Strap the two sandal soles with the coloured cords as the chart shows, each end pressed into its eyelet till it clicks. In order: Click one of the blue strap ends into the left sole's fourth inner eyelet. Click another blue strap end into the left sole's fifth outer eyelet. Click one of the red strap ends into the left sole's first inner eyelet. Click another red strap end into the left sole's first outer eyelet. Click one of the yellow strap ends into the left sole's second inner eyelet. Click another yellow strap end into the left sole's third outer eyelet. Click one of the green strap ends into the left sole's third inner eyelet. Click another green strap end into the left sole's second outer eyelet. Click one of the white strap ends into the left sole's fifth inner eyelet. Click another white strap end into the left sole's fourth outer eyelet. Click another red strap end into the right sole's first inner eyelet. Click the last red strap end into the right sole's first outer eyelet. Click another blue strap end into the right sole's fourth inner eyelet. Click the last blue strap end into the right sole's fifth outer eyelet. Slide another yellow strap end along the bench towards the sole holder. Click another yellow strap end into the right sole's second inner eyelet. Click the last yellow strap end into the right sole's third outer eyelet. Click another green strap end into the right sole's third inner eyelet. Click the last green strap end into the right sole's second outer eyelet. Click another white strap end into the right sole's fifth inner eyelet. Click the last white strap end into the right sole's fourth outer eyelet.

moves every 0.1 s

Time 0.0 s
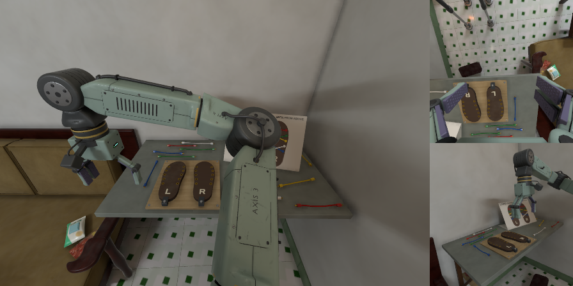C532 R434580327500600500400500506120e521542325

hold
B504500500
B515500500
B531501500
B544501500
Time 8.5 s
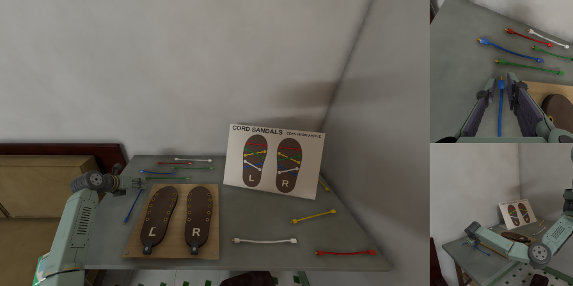C532 R411644383526572564594466500023e425622261

R501503503
hold
hold
R501501500500500500477
hold
hold
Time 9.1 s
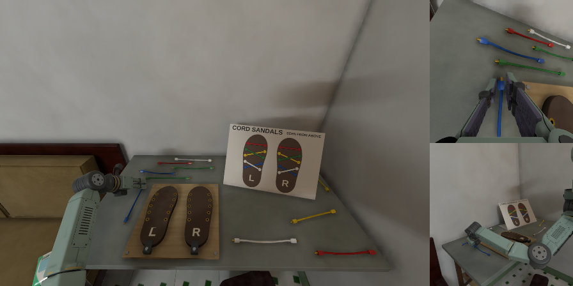C532 R411645383526572564594466500017e425623261

hold
R499500500
hold
hold
hold
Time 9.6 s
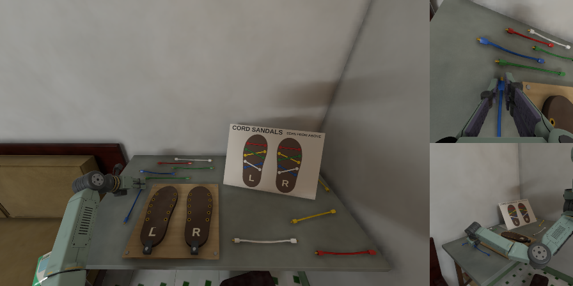C532 R411645383526572564594466500012e425623262

hold
hold
R500498500
R501495500
R502491499
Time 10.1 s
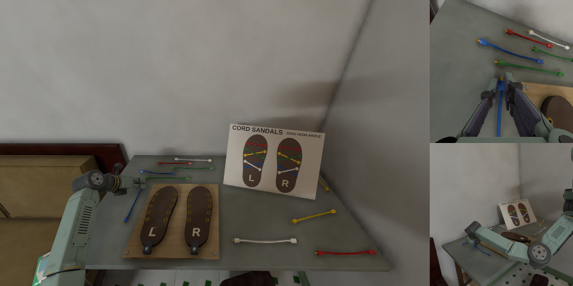C532 R412643383526572564594466500012e425622262

R503487498500501501500
R504482497499506508500
R507479496498512517500
R510475494496516523500
R512474493495519525500
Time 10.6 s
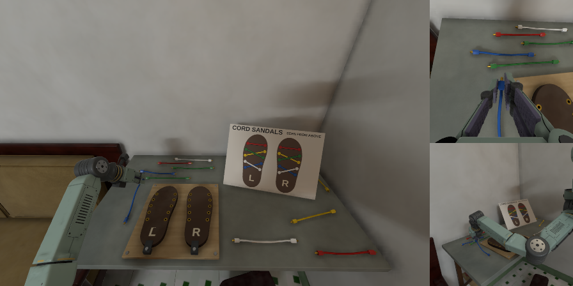C532 R415633381518579558598487486012e421614262

R515475491494520525500
R518477490493521524500
R520480488492522524500
R522483486491523522500
R524486484490523522500e497473507
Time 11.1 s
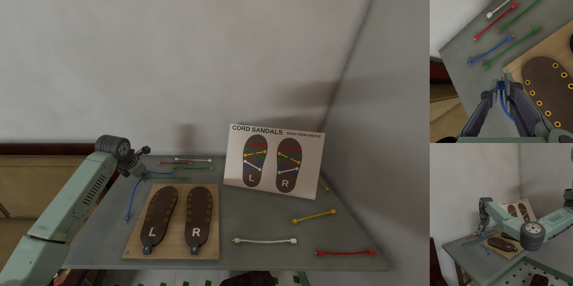C532 R426621374497591541578528443012e417597264

R525488483488524522500
R525491481487523520500
R525493480486524519500
R524495479485524518500
R523497478484524517500e504465511
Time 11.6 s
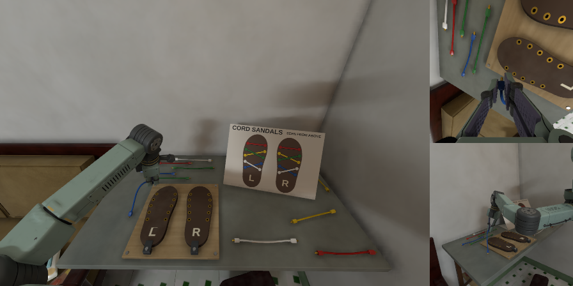C532 R439617364477594523532530410012e416581269

R522500477483523516500e506458510
R521503477482523515500e509450509
R519509478481523513500e511461513
R518514479482520511500e510480516
R517518481489512507500e506490510
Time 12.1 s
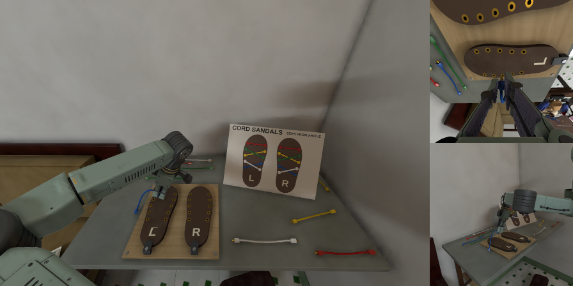C532 R450621352459591506488501401012e421561275

R514519485e504489503
R511521488e502494501
R509521491
R507518494
R506513497
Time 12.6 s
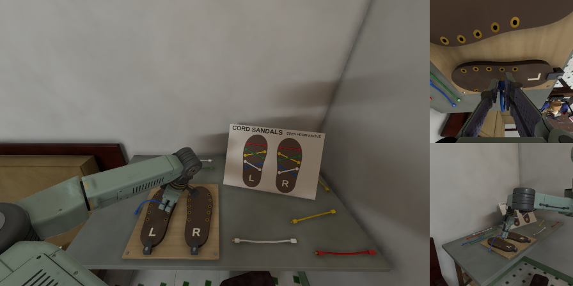C532 R455632347458591506487500401012e422560277

R504508499
R502505500
hold
hold
R500500500
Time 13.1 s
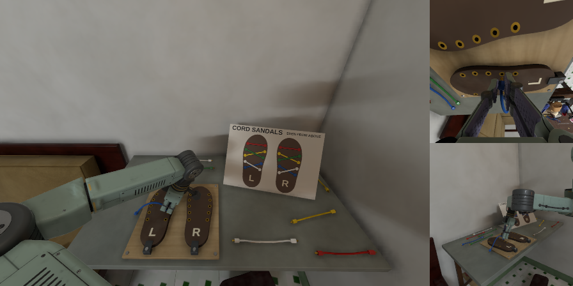C532 R456634347458591506487500401012e422562278

hold
hold
hold
hold
hold
R499502499501500500500
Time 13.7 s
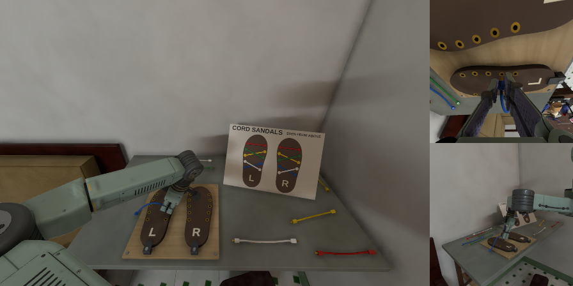C532 R456634347458591506487500401012e422562278

R499504499502500500500
R500505499
R500505500
R500505500
R500505500
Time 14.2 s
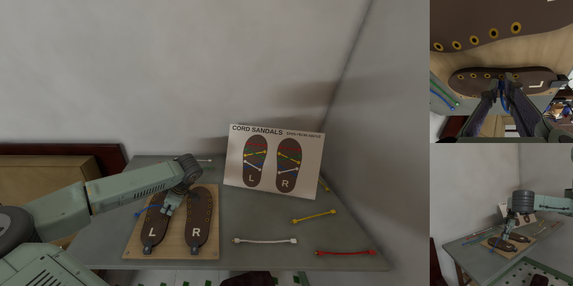C532 R456636346458591507487502401012e421563277

R502504500
R504504500
R505503499
R507503499
R507503499
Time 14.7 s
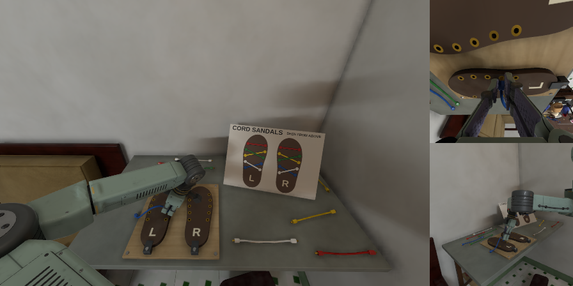C532 R457637346457590508487502401012e422563279

R507503499
R505504499
R504505499
R502505500
R501506500
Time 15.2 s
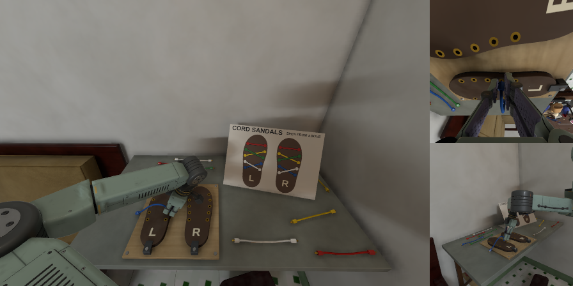C532 R458637346457590508487502401012e422563279

R501507500
R501508500
R501509500
R501510500
hold
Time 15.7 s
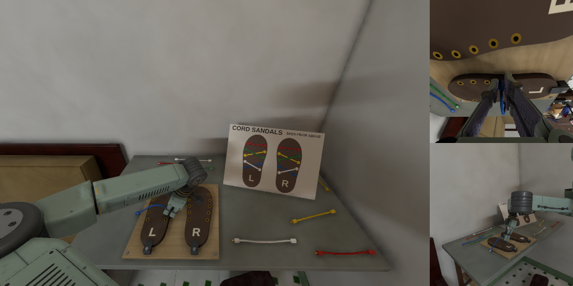C532 R458639346457590508487502401012e422564280

hold
hold
hold
hold
R500504500
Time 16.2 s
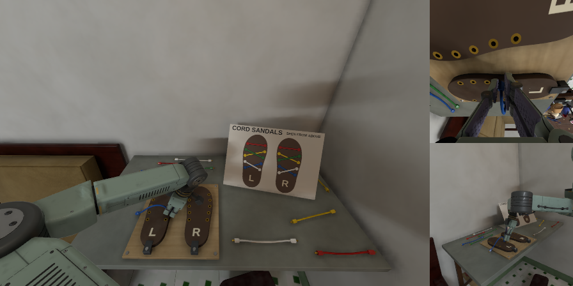C532 R458639346457590508487502401012e422564280

R500502500
R500500500
R500498501500500499510
R500498501500500499508
hold
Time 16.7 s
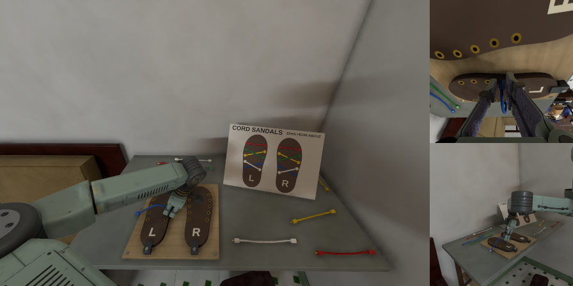C532 R458638346458591507487502401020e422563279

hold
hold
R502497499
R506493498
R512487498
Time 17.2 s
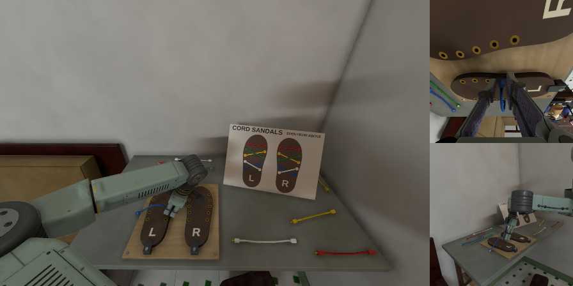C532 R460636346459591508487502401020e422563279

R515483497501499500503
R512481497506490498500
R506480498511479496500e498500495
R498481499514472494500e495501488
R493484499514469493500e494501485
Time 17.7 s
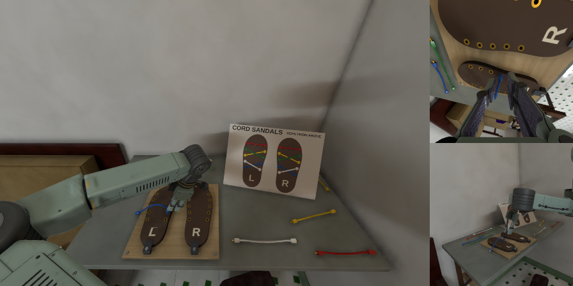C532 R463625345462592510520519404023e422560277

R491485500515469493500e494502485
R491485500515469493500
R490487499514469493500
R489490499514468492500
R486494500514468492500
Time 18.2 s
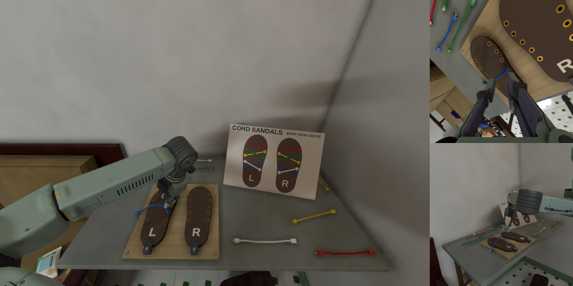C532 R458618344467593515573535441023e419562268

R483497500513468492500
R482499499513468492500
R481500499513467491500
R481500499512468490500
R482500499512468490500e496516484
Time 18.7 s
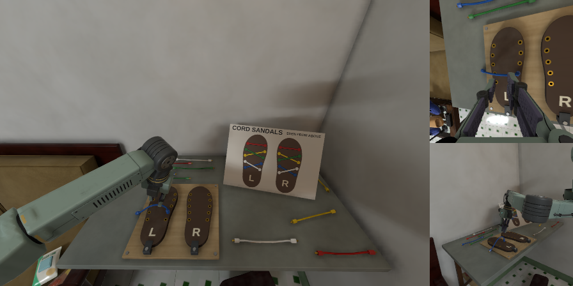C532 R448618344473594519596527502023e415567258

R482500499512467491500
R482500499511468491500
R481500500510468490500
R482501500510468489500
R482502499510468489500
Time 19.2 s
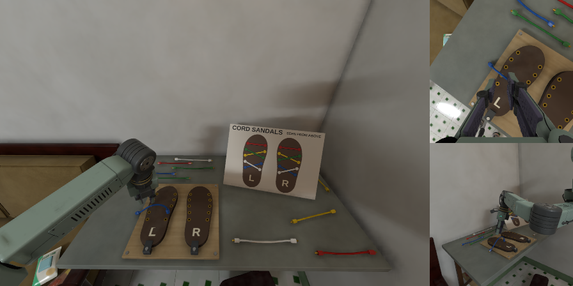C532 R438618343478595523579503562023e414574249

R483503499510467489500
R484505499509467488500
R486509499508468488500
R486512500508468488500
R488514500508469488500
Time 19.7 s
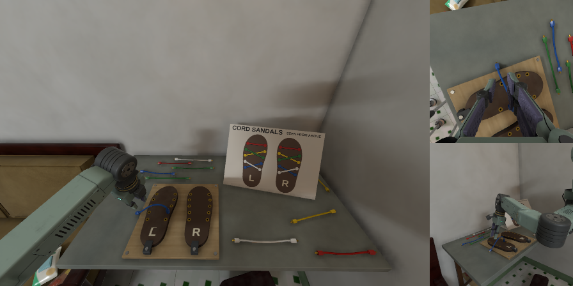C532 R430622343485595527527477594023e413584243

R491516500506477491500
R493518501503485495500
R496516502501492498500
R498512502
hold
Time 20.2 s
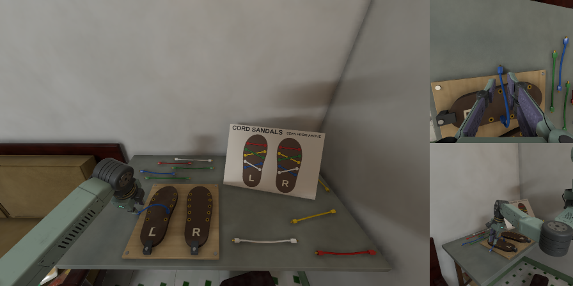C532 R427630344486595529506472596023e414591240

R500502500
hold
hold
R497506502500499499500
R494512503500498499500e501511501
R491519505500497499500
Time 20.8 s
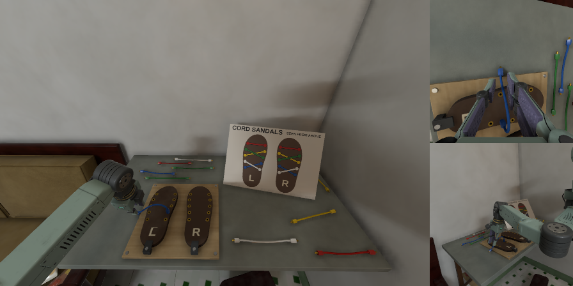C532 R426633344486595528505472596023e414593241

R489523507500497499500
R491521506
R494516504500499500500
R496510503
R498505502
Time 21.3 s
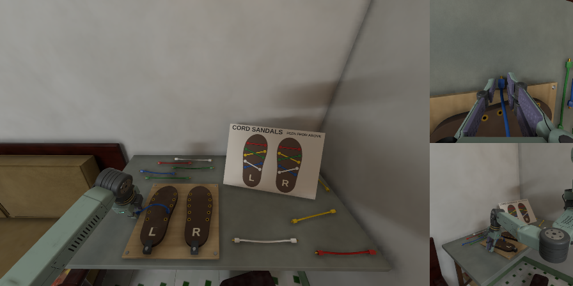C532 R422642347486595528501472596023e415598242

R499502501
hold
hold
R500500500500500500477
hold
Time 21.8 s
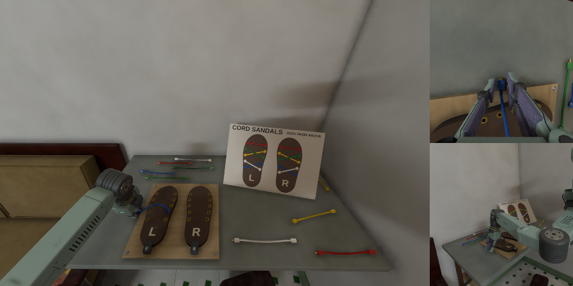C532 R422643347486595528501472596022e415598242

hold
hold
hold
hold
hold
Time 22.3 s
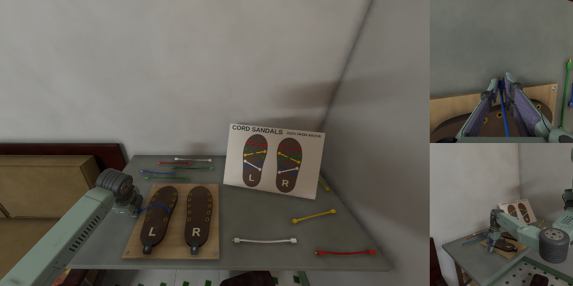C532 R421643347486595528501472596012e415598242

hold
hold
hold
R502496500
R503491499500500499500
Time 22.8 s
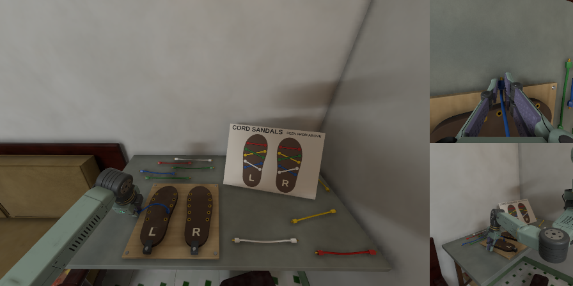C532 R422642347486595528501472596012e415598242

R506484497498499495500
R509479495495499489500
R512478492492498484500
R514480489490497480500
R516487487489497478500
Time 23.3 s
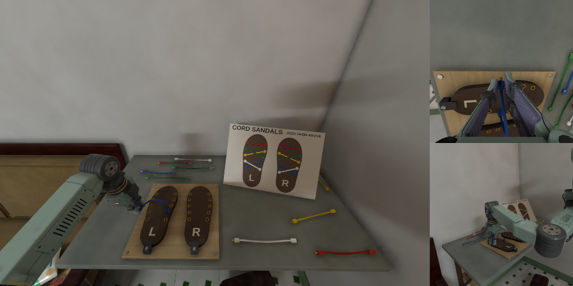C532 R428631343511598516492485598012e414594245

R518494486488498478500
R517501489490498482500e500499505
R514505494493499488500e499493501
R510506497496499493500e500497502
R506506499e500500499
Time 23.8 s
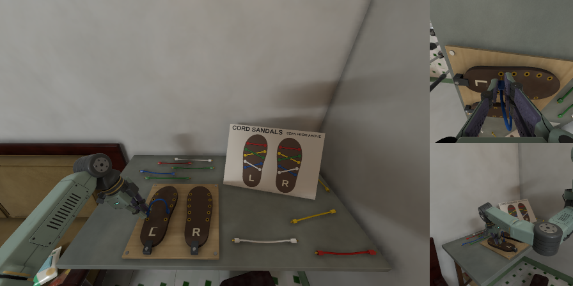C532 R435632339534594504487500599012e414593248

R502504500e500501499
hold
hold
hold
R500502500
R500504500
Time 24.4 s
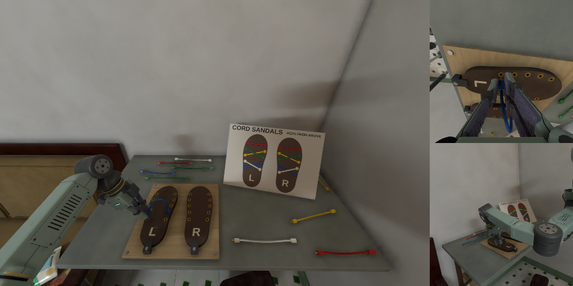C532 R435633339534594504487500599012e414594248

R500505499
R500504499
R500504500
R500505501
R499505500
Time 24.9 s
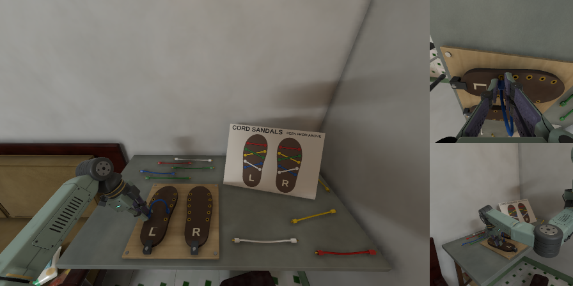C532 R435636339534594504487500599012e414595248

R497504500
R495504500
R494503499
R492503499
R492503499
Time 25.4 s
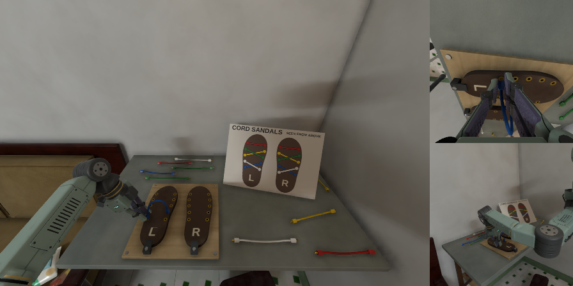C532 R434636339535593504487500599012e414595247

R493504500
R495504500
R497505500
R498506500
R499507500
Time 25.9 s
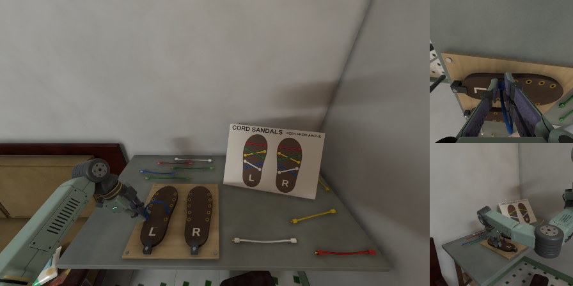C532 R433637339535594504487500599012e414595247

R499508500
R499509500
R499509500
R499508500
hold
hold
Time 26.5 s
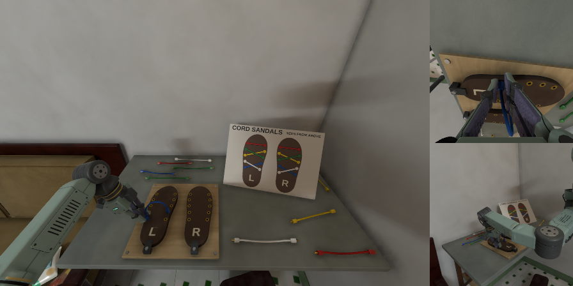C532 R433638339535594505487500599012e414596247

R499504500
R500502500
R500500500
R500498500500500501510
R500498500500500501508
hold
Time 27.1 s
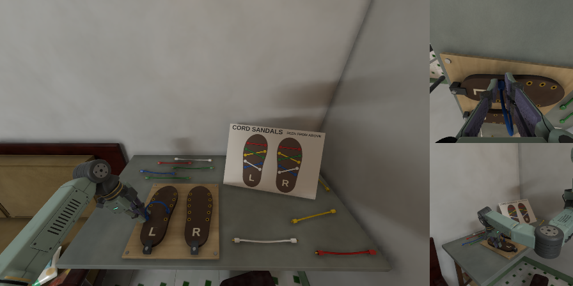C532 R433637338534594504487500599016e414595247

hold
hold
R497497500
R494493500
R490487501
